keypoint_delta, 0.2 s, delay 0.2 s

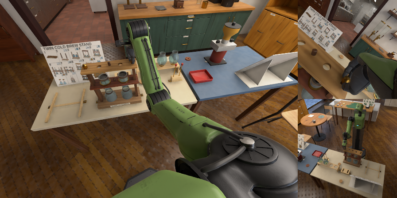R -93 377 570, 0 100 3, -34 -3 94, 13, tips 14 32 124, 25 59 125, 6 61 125, -10 43 56. Base. Head -25 52. Camera 685, 0 79 61, 100 0 0

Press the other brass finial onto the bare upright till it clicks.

R500500499502500496499500505t500497500i500503500m500503500r500499501 B500500500
